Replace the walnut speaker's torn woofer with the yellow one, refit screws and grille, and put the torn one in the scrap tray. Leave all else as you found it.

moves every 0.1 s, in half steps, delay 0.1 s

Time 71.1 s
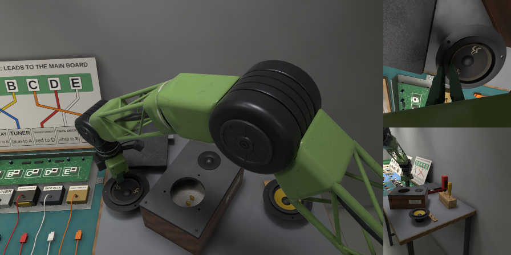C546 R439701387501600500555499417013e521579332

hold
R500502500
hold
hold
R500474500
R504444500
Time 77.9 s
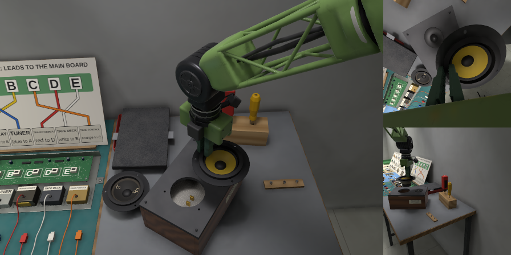C546 R499655374500600501578500438010e574527311

R412532490500486500500
R426550491500486500500
R456572495497490499500
R487584498497494499500
R503572501
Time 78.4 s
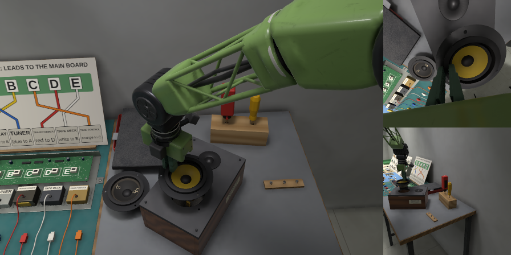C546 R480669372500600500585500447010e557538315

R504550500
R503524501
R502504499
hold
hold
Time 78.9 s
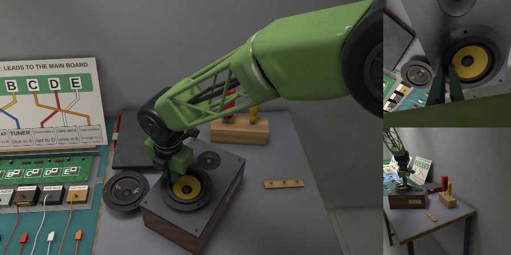C546 R480679372499600500585501448010e552542318

hold
R503510498500498496500
R505524497499498494500
R502526499
R502516499
hold
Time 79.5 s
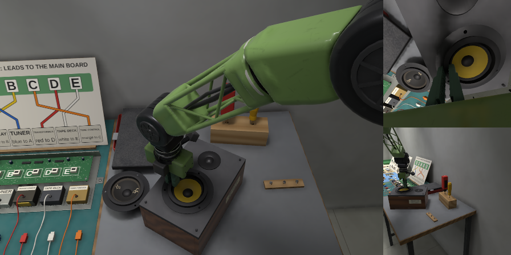C546 R480683372502600500586499448010e550544320

hold
R500500500
hold
hold
R500498500
R502500499500500500510
R502500499500500500505
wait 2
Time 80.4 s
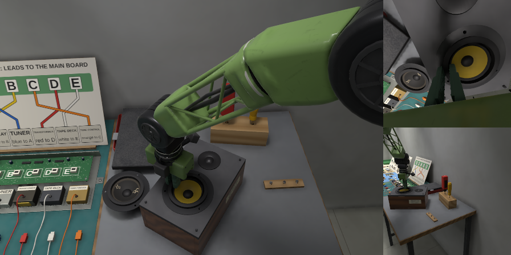C546 R481684371501600500586499448015e550544320

R500496500
R505476502499504498500
R518454504500510500500
R552460512502518499500
R587478520502524499500
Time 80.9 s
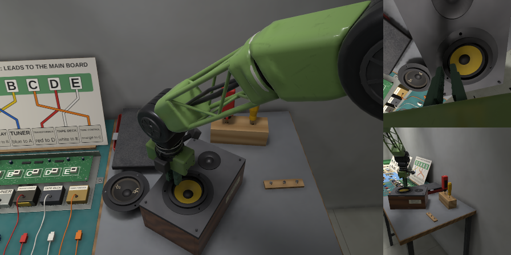C546 R482679372502600500584498445015e553542318

R602488523500526500500
R604490522500526500500
R602496523500526500500
R604498522500526500500
R604498522500526500500
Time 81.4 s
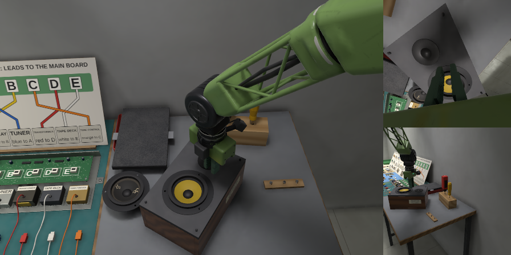C546 R509675377502600500568499427015e570532320

R602498523500526500500
R602502523502526499500
R604504522502526499500
R604508522500526500500
R602516523499528498500
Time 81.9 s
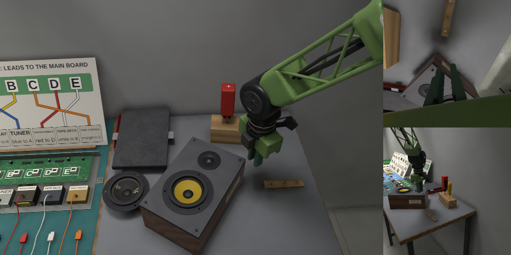C546 R538675383501600500547500412015e586526322

R599524521499530498500
R594536521500532500497
R586552518502534499500
R572570515502534499500
R547586510500530500500
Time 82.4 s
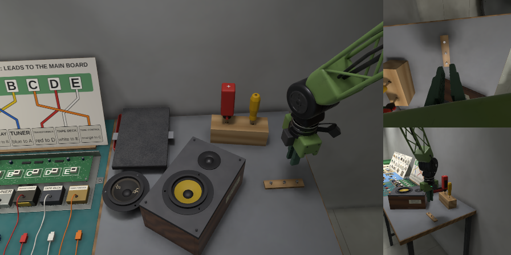C546 R565684389500600500519500402012e598527330

R524592507500524500500
R508578502500516500500
R502556499
R499528498502502499500
hold
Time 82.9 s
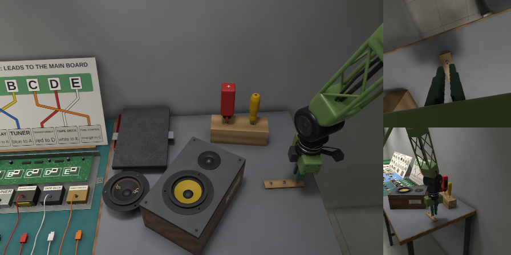C546 R572705390500600500500500400012e594537346

R500498500
hold
R500502500
R498510501
R497520502498500501500
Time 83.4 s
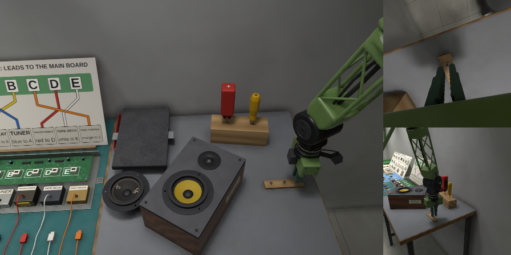C546 R572706390500600500500500400012e593538347

R498524501
R500518500
R499510498
hold
R500500500
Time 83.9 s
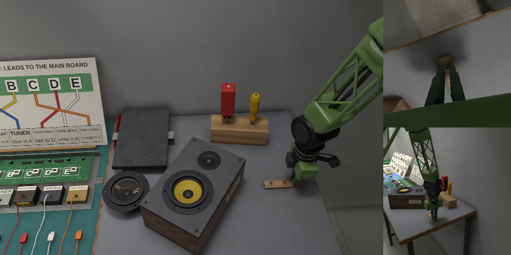C546 R571711391500600500500500400012e592541351

R501500502500500500488
hold
hold
hold
hold
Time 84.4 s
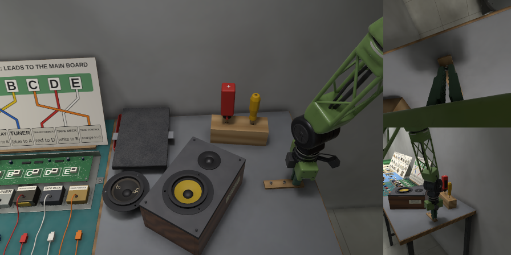C546 R572711391500600500500500400008e592541351

hold
R497468499
R497436499
R491412496
R476406495
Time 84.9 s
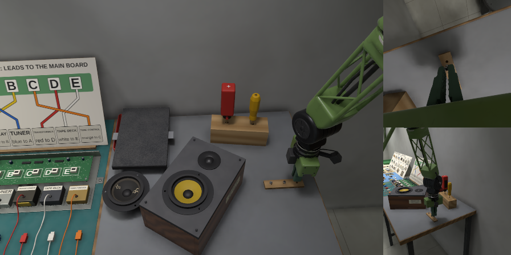C546 R571704390500600500500500400008e594537345

R454406487
R436418483
R418438480
R408452476
R401466475
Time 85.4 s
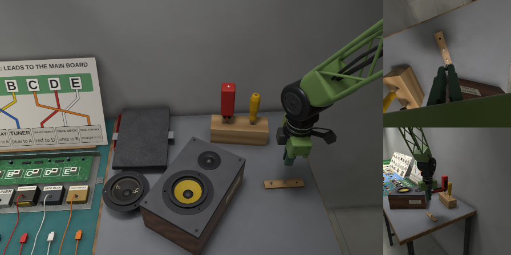C546 R557681387500600500499500400008e594526327

R398476472
R395484472
R395490472
R396496473
R394500474
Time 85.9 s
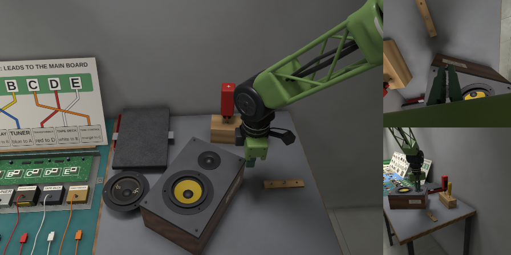C546 R529674379501600500499500400008e581527320

R393502473
R395500472
R395502472
R395500472
R396502473
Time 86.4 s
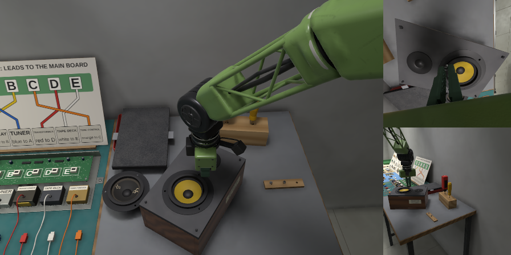C546 R499674372501600500500500400008e565534317

R401500475
R419502479
R443502484
R471502493
R492500498
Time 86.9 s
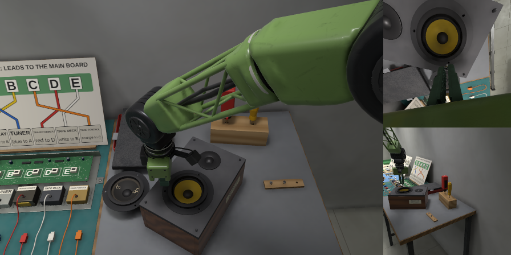C546 R475674366501600500499500400008e551541314

hold
hold
hold
R502518499
R502534499
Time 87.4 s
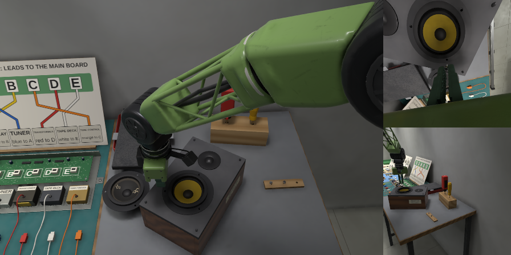C546 R474675366500600500500500400008e550541314

R502536499
R502526499
R500520500
R500516500
R500512500
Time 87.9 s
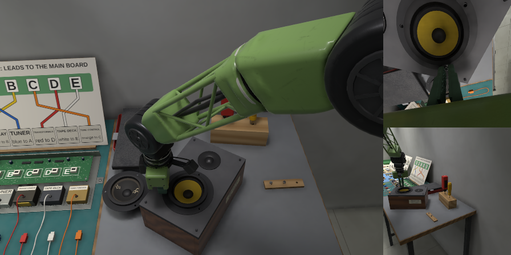C546 R474682365500600500500500400008e547544316

hold
hold
R500506500
R500500500
hold
hold
R498504501
R498506501
hold
R500506500
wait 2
R500504500
R500500500
R498500501
hold
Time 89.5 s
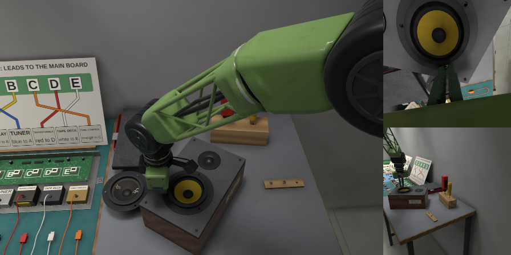C546 R474682366500600500500500400008e547544316

R498504501
R498506501
hold
hold
hold
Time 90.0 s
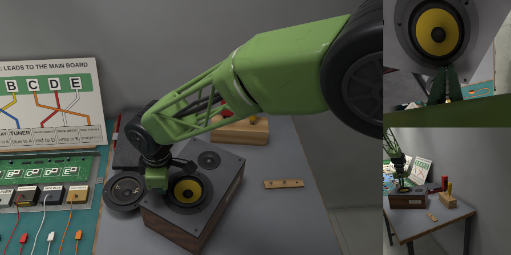C546 R474683366500600500500500400008e547545316

R500502500
R500504500
hold
hold
R500500500
hold
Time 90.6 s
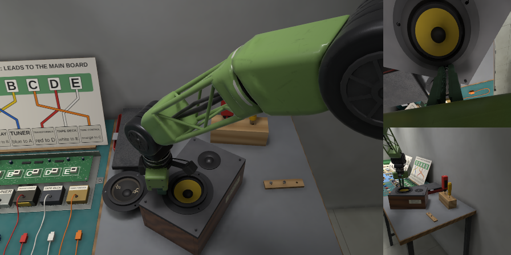C546 R474683366500600500500500400008e547545317

R500500500500500500510
R500500500500500500505
hold
hold
R502496499
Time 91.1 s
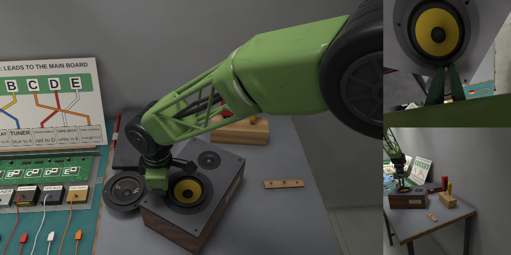C546 R474683366500600500500500400013e547545317

R507474501500506500500
R519454505500512500500
R554460515500520500500
R588480526500528500500
R603490529500530500500
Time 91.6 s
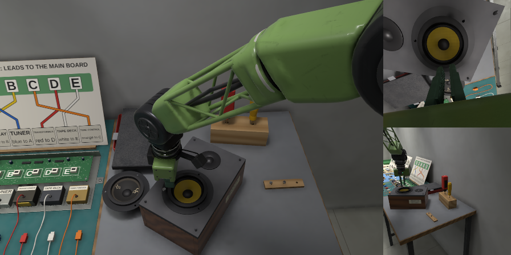C546 R482676368500600500488500401013e553540315

R603494529500528500500
R603498529499528498500
R604498531499530498500
R603500529502530499500
R603502529502528499500
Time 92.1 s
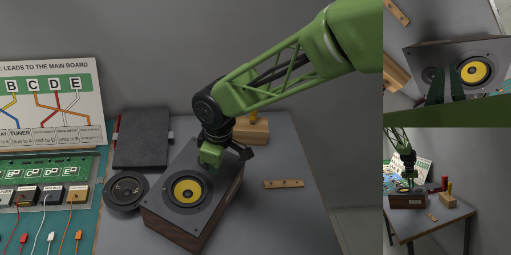C546 R512675376500600500460499408013e570532319

R603508529499528498500
R602516530499532498500
R601524529500534500500
R595534527500536500500
R585554526499538498500
